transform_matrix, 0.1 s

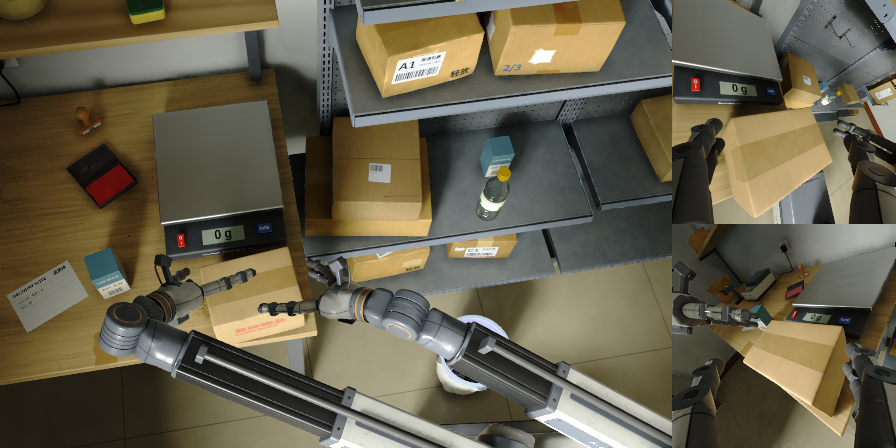R 410 506 410, 40 79 -46, 68 -60 -43, 126, tips 0 -75 145, 12 74 147, -12 74 146. L 436 646 413, 59 -51 -63, -18 -84 51, 126, tips 0 75 145, 12 -74 146, -12 -74 146. Camera -76 479 1680, 43 -4 -90, -5 -100 2
right matrix: 0.616 0.676 0.404 0.410 0.140 -0.599 0.788 0.506 0.775 -0.429 -0.464 0.410; gripper: 0.126; thumb: 0.000 -0.075 0.145; index: 0.012 0.074 0.147; middle: -0.012 0.074 0.146
left matrix: 0.785 -0.179 0.594 0.436 0.192 -0.841 -0.507 0.646 0.590 0.511 -0.625 0.413; gripper: 0.126; thumb: 0.000 0.075 0.145; index: 0.012 -0.074 0.146; middle: -0.012 -0.074 0.146

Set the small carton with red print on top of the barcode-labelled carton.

right matrix: 0.616 0.676 0.404 0.411 0.140 -0.599 0.788 0.504 0.775 -0.429 -0.464 0.408; thumb: 0.000 -0.075 0.146; index: 0.012 0.073 0.147; middle: -0.012 0.074 0.147
left matrix: 0.785 -0.179 0.594 0.435 0.192 -0.841 -0.507 0.647 0.590 0.511 -0.625 0.412
